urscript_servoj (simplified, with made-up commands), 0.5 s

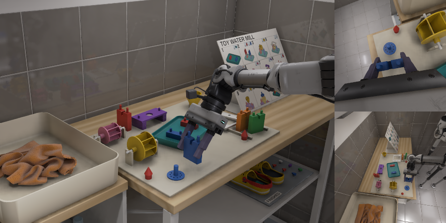R joints -99 98 105 124 128 84 -111, 572 376 74, 12 58 -80, 98 -19 0, 55. Torso joints 639. Base. Camera 28 1183 590, 57 -73 -38, -78 -62 2
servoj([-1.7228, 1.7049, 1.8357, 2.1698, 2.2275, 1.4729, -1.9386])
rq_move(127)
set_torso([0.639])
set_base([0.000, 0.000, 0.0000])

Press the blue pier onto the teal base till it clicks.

servoj([-1.3393, 1.7133, 1.7465, 1.9332, 2.0066, 1.7431, -2.2141])
rq_move(150)
set_base([0.000, 0.000, 0.0001])
